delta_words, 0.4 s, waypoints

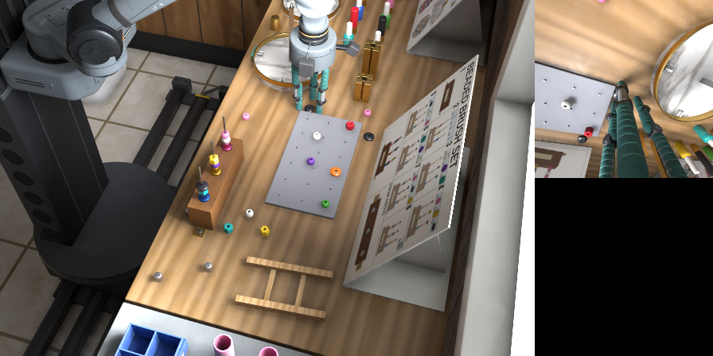R 78 1108 1106, 0 100 0, -71 0 71, 39. Base. Camera 1122, -2 78 62, 100 2 0

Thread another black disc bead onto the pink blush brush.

R up 1 tipaway 0 close 14
